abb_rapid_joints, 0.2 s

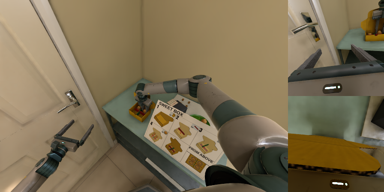R joints 73 30 -99 83 -113 75 115, 670 -218 47, 10 -14 -98, -83 -55 0, 34. L joints 4 47 -33 109 -19 -10 -126, 625 240 131, 87 -46 -18, -48 -87 -11, 128. Torso joints 805. Base. Camera 134 -25 755, 69 -23 -69, -32 -95 0
T_ROB_R: MoveAbsJ [73.0,29.9,-99.4,82.5,-112.7,74.6,115.3], vmax, fine, tool0;
T_ROB_R: g_MoveTo 33.7;
T_ROB_L: MoveAbsJ [3.7,46.6,-32.8,109.3,-19.1,-9.9,-126.1], vmax, fine, tool0;
T_ROB_L: g_MoveTo 128.0;
Set_torso [805.5];
Set_base [0.0,0.0,0.0];

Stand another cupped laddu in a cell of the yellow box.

T_ROB_R: MoveAbsJ [72.0,29.6,-99.7,81.6,-113.5,73.5,115.3], vmax, fine, tool0;
T_ROB_R: g_MoveTo 32.2;
